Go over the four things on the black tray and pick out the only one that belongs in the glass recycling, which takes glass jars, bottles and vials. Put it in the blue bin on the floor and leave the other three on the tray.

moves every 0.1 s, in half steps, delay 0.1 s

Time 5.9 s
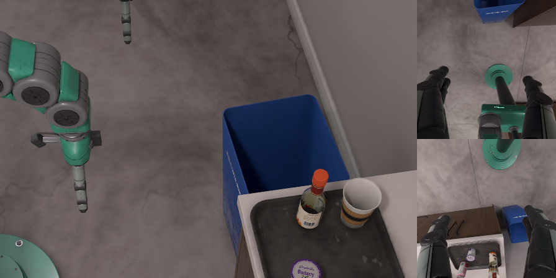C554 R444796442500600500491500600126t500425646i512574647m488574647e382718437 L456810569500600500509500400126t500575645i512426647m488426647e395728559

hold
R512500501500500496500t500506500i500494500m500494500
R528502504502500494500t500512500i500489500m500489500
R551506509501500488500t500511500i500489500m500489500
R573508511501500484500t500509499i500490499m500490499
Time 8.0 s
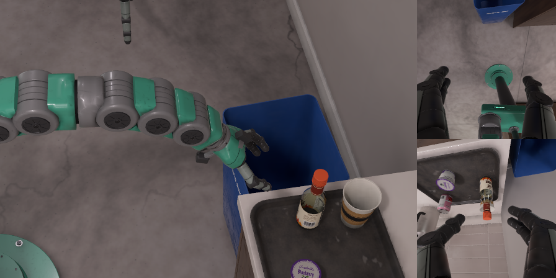C554 R539809458567574507490500600076t500452646i512546647m488546647e429744446 L456810569500600500509500400126t500575645i512426647m488426647e395728559

R563530508503500480500
R546524505501500484500
R526518502499500490500
R510510501500500494500
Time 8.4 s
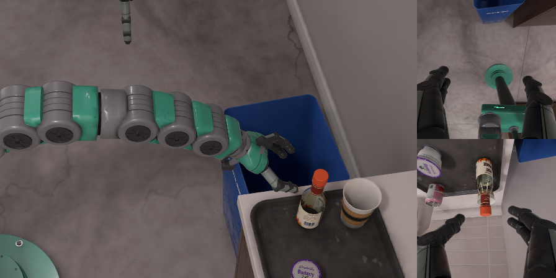C554 R552814460575566507490500600076t500452646i512546647m488546647e438753447 L456810569500600500509500400126t500575645i512426647m488426647e395728559

hold
hold
R502504500
R512516501
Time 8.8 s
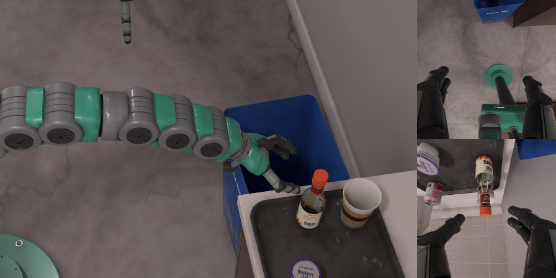C554 R553815460576564507490500600076t500452646i512546647m488546647e438754448 L456810569500600500509500400126t500575645i512426647m488426647e395728559

R526530500
R548548501
R562558502502498498500t500502500i500498500m500498500
R558552504t500508500i500495500m500495500
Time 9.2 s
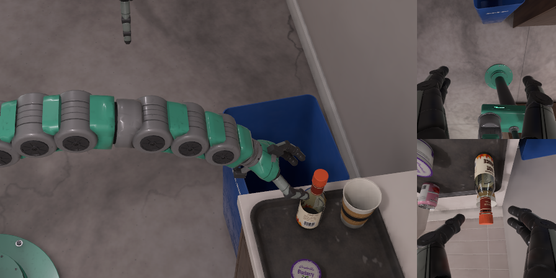C554 R560823460576565508490500599076t500452646i512546647m488546647e444761448 L456810569500600500509500400126t500575645i512426647m488426647e395728559

R542540503500500498500t500510500
R530522504t500504500i500495500m500495500
R520518503t500504500i500495500m500495500
R510508501i500495500m500495500
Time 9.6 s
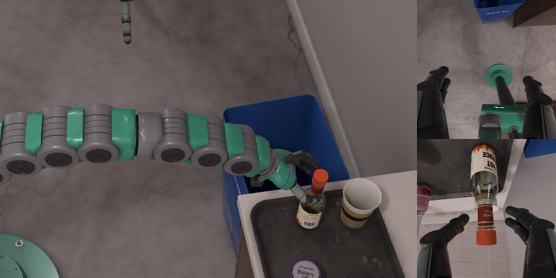C554 R569831461576565508489500599064t500460646i512541647m488541647e454772449 L456810569500600500509500400126t500575645i512426647m488426647e395728559

Rt500506499
Rt500502500
Rt500506500i500494500m500494500
Rt500510500i500488500m500488500
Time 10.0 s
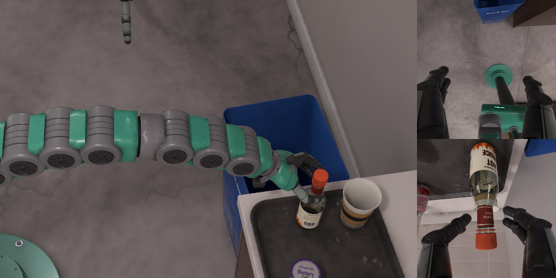C554 R570831461576564508489500599056t500464645i512537647m488537647e455773449 L456810569500600500509500400126t500575645i512426647m488426647e395728559

Rt500512500i500488500m500488500
Rt500512500i500487500m500487500
Rt500511500i500487500m500487500
Rt500507498i500494498m500494498
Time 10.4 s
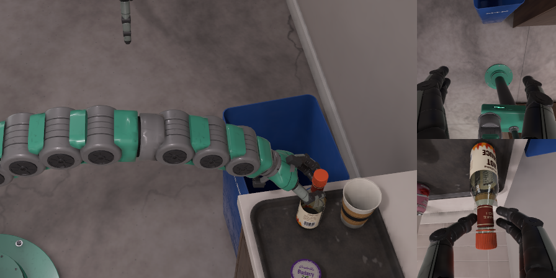C554 R570831461576564508489500599029t500477646i512523647m488523647e455773449 L456810569500600500509500400126t500575645i512426647m488426647e395728559

Rt500515494i500488496m500488496
Rt500522490i500483493m500485494
Ri500482494
R500496500m500486495
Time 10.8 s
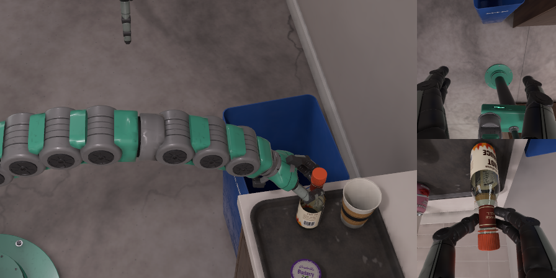C554 R570831461576564508489500599019t500482644i512520646m488517646e455773449 L456810569500600500509500400126t500575645i512426647m488426647e395728559

R500486500
R500472500t500514495i500486496m500490497
R500456500t500512495i500486495m500493497
R500444500t500513495i500484494m500493497
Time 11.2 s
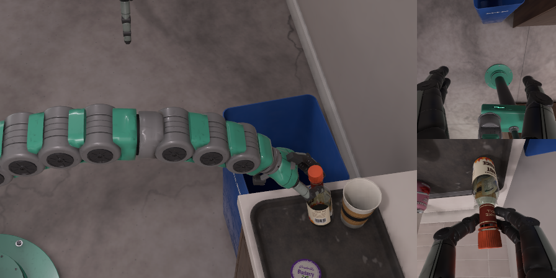C554 R569828461576564508489500599017t500483644i512520647m488515645e454772449 L456810569500600500509500400126t500575645i512426647m488426647e395728559

R500440500t500515494i500483494m500491497
R498450500t500517492i500481493m500489496
R500470500t500519492m500488496
hold
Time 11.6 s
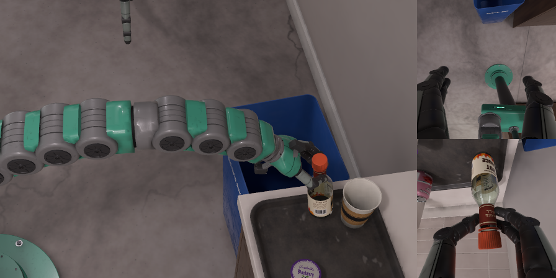C554 R569816461576564508489500599017t500483644i512520647m488515645e453768449 L456810569500600500509500400126t500575645i512426647m488426647e395728559

Rt500518492
hold
R496498500
R482494499
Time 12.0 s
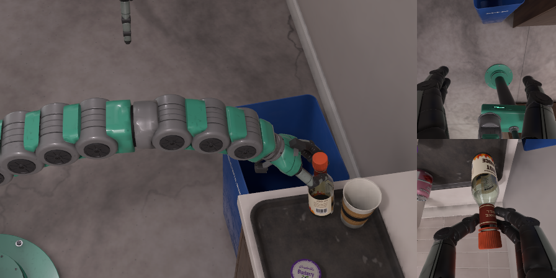C554 R569816461576564508489500599017t500483644i512520647m488515646e453768449 L456810569500600500509500400126t500575645i512426647m488426647e395728559

R462490498
R438486502
R421488511500498502500
R412490534500494502500i500480492m500489495
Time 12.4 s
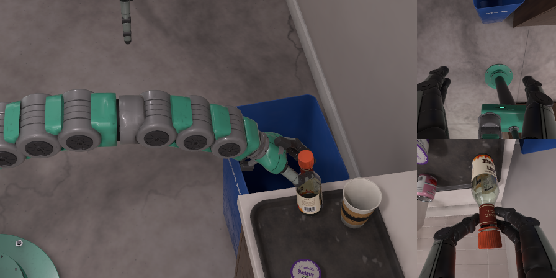C554 R562815461577563508489500599017t500483644i512520647m488515646e446760449 L456810569500600500509500400126t500575645i512426647m488426647e395728559

R419500557500492504500
R445510582500490506500
R474516600500488504500
R499528608498486504500
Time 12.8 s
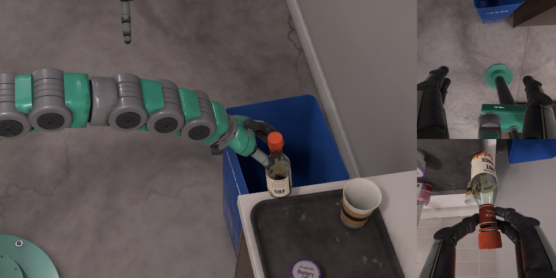C554 R545814475575564513483500599017t500483644i512520646m488515646e433751453 L456810569500600500509500400126t500575645i512426647m488426647e395728559

R515532605500486504500
R521536605500488502500
R523540603500488500500
R520550597500488500500
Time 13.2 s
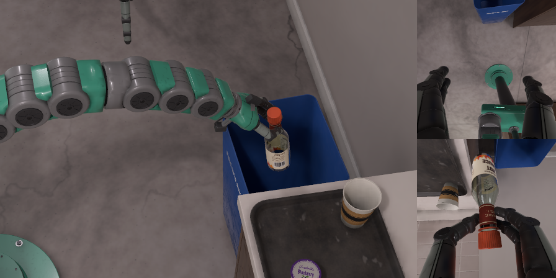C554 R548822498572566519474500597017t500483644i512520646m488514645e438757466 L456810569500600500509500400126t500575645i512426647m488426647e395728559

R520556593500488500500
R520568589500488500500
R515574583500490500500
R515582573500492500500
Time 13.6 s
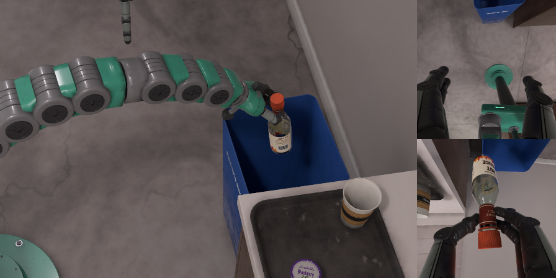C554 R552835518570567525466500594017t500483644i512520646m488514645e445769478 L456810569500600500509500400126t500575645i512426647m488426647e395728559

R514586567502492500500
R512596557502492500500
R509602550500494500500
R509602542500494498500
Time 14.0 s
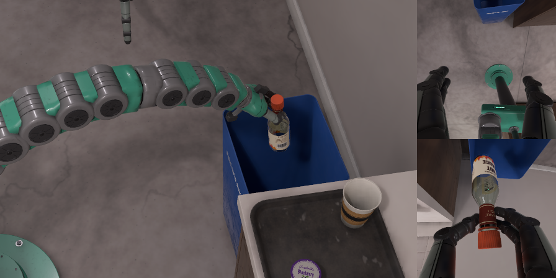C554 R554854532567568529461500592017t500483644i512520646m488514645e452785487 L456810569500600500509500400126t500575645i512426647m488426647e395728559

R508606536
R506608526502498498500
R503612518500498500500
R503610510
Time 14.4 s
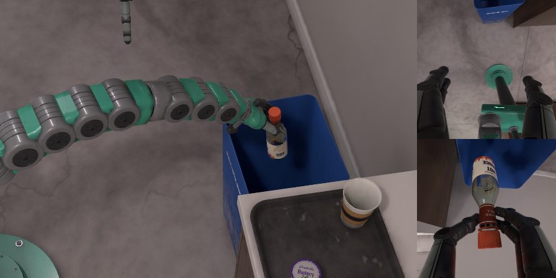C554 R555878539567568530459500591017t500483644i512520646m488514645e456803492 L456810569500600500509500400126t500575645i512426647m488426647e395728559

R502614504
R500616500
R500612498502498498500m500490497
R498616498
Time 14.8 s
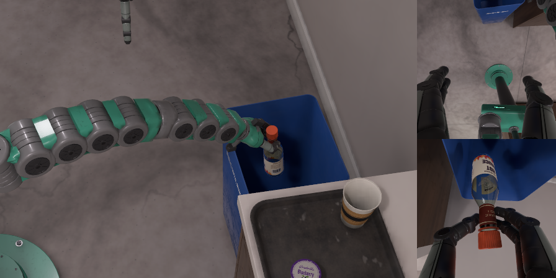C554 R556901541566568531458500591017t500483644i512520646m488514645e460821495 L456810569500600500509500400126t500575645i512426647m488426647e395728559

R500612496
R498604498
R502586496
R500574496
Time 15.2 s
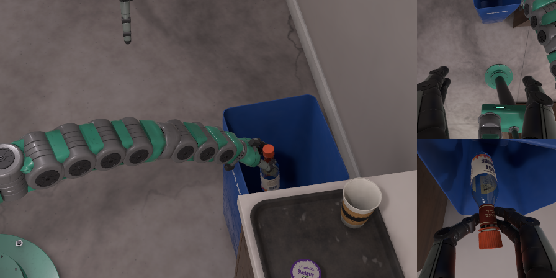C554 R556924541566568532457500590017t500483644i512520646m488515646e462841495 L456810569500600500509500400126t500575645i512426647m488426647e395728559

R502558496
R500544498
R500528498
R500512498
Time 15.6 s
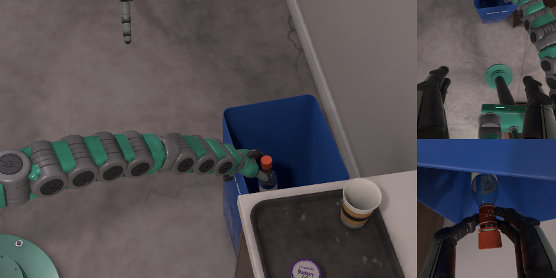C554 R556936541566568532457500590017t500483644i512520646m488515646e462854495 L456810569500600500509500400126t500575645i512426647m488426647e395728559

hold
hold
hold
R500502500t500509497i500489497m500495498
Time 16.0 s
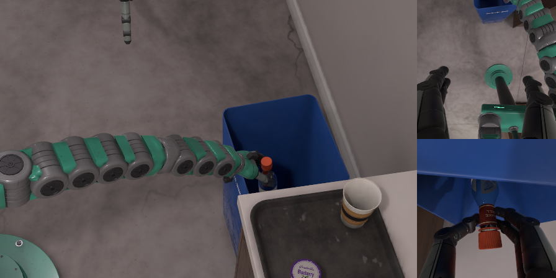C554 R556937540567568532457500590017t500483644i512520646m488515646e462856494 L456810569500600500509500400126t500575645i512426647m488426647e395728559

Rt500499500i500499500m500499500
Ri500501500m500501500
Rt500499500i500502500m500502500
Rt500499500i500502500m500503500
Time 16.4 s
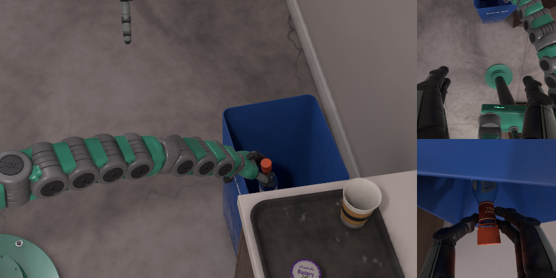C554 R556937540567568532457500590020t500481645i512521647m488515646e462856494 L456810569500600500509500400126t500575645i512426647m488426647e395728559

Rt500496500i500503500m500506500
Rt500490500i500509499m500512500
Rt500488500i500510499m500513500
Ri500507500
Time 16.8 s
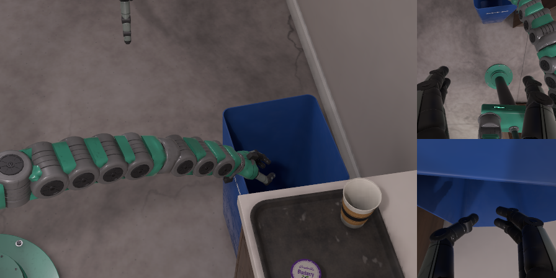C554 R556937540567568532457500590033t500475645i512527646m488523646e462856494 L456810569500600500509500400126t500575645i512426647m488426647e395728559

Rm500506500
hold
hold
R500490500t500494501i500505500m500506500
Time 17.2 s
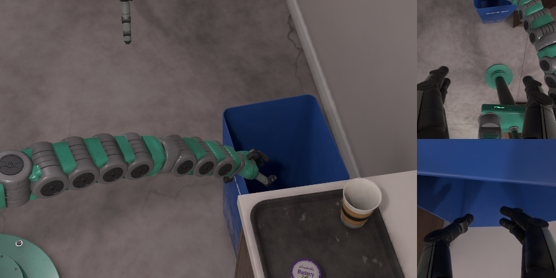C554 R556937540567568532457500590046t500468645i512532647m488531646e462856494 L456810569500600500509500400126t500575645i512426647m488426647e395728559

R500476500t500488501i500511500m500511500
R498456498t500484500i500516500m500516500
R494434496t500482500i500518500m500518500
R490416495498502502500t500482500i500518500m500518500
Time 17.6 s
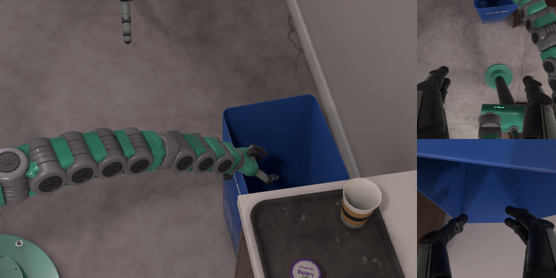C554 R555930540567567532457500590071t500455646i512544647m488543647e462851494 L456810569500600500509500400126t500575645i512426647m488426647e395728559

R481406491m500513500
R475404492
R471418488
R473438490
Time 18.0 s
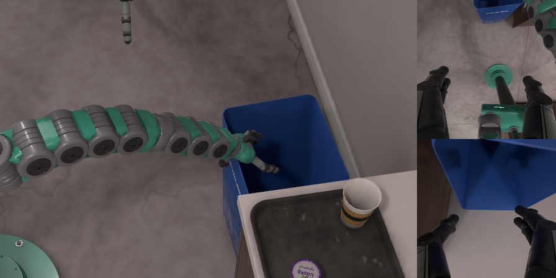C554 R551912538567567531458500591101t500441646i512558647m488558647e459829495 L456810569500600500509500400126t500575645i512426647m488426647e395728559

R479454491
R486472493
hold
hold
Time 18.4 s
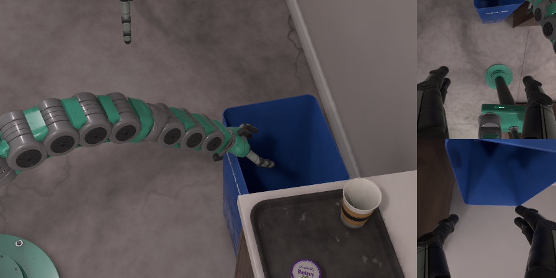C554 R547903536567568531458500591101t500440646i512558647m488559647e456816493 L456810569500600500509500400126t500575645i512426647m488426647e395728559

hold
R500500500
hold
hold
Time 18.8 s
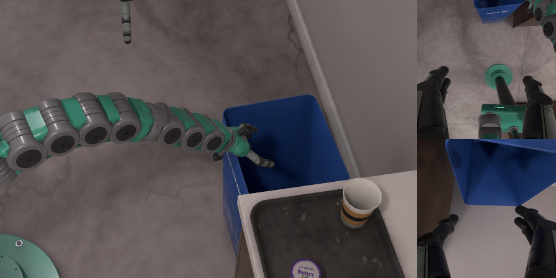C554 R547903536567568531458500591101t500440646i512558647m488559647e456816493 L456810569500600500509500400126t500575645i512426647m488426647e395728559

hold
hold
hold
hold
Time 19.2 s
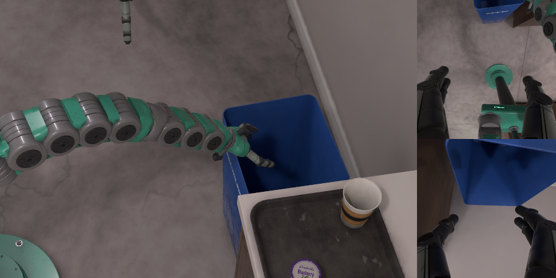C554 R547903536566568531458500591101t500440646i512558647m488559647e456816493 L456810569500600500509500400126t500575645i512426647m488426647e395728559

done
